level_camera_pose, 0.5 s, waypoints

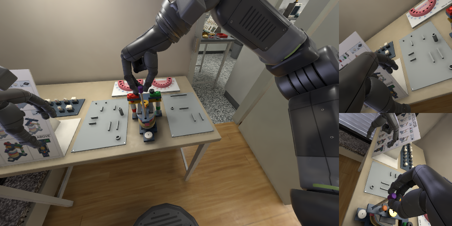R -67 173 259, -7 100 -4, -100 -7 6, 2, tips 15 38 124, 24 59 126, 6 52 125, -10 43 56, -22 42 51. L -304 236 166, 0 100 1, 36 1 -93, 74, tips 15 -2 124, 24 -91 126, 7 -92 125, -10 -40 66, -21 -39 59. Base. Camera 1249, 3 72 69, 100 -4 0
R483543315493600496400493506002t500500500i500500500m500500500r500500500l500500500 L424559291500600501536501407074t500500500i500500500m500500500r500500500l500500500 B500500500

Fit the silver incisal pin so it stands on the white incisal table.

R483546315492600497400492506000t502510497i497489496m500501501l501499500 L424559291500600501536501407075
